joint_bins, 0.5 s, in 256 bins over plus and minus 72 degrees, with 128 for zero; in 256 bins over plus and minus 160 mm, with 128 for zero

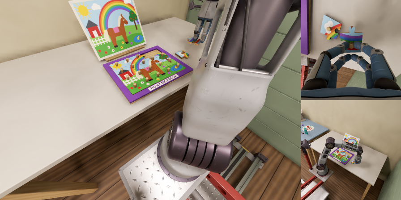R joints 52 16 98 0 66 16, 631 -406 76, 0 -1 -100, 38 -92 1, 7, tips 18 -10 147, 18 14 147, -18 6 146, -18 -6 146. Torso joints 124. Base. Camera 302 146 328, 49 -36 -79, -59 -81 0

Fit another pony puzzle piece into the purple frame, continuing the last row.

116 124 132 128 128 67 0 128 128 128 128 128 128 128 128 128 128 128 128 128 128 128 128
